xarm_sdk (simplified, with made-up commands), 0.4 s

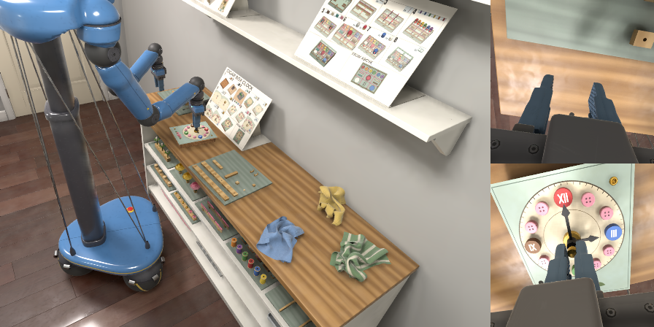R 467 79 878, 0 0 -100, 14 -99 0, 11. L 336 472 904, 6 4 -100, 25 -97 -3, 44. Base. Camera 117 -1449 1862, 31 73 -61, 94 -32 10
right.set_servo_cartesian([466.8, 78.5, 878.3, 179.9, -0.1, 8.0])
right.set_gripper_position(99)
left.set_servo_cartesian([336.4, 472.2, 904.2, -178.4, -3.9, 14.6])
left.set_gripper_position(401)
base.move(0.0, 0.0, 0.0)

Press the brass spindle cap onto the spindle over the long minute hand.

right.set_servo_cartesian([467.3, 78.5, 866.6, 179.9, -0.1, 8.5])
right.set_gripper_position(2)
left.set_servo_cartesian([336.5, 472.4, 904.1, -178.4, -3.9, 14.6])
base.move(0.2, 0.1, 0.0)
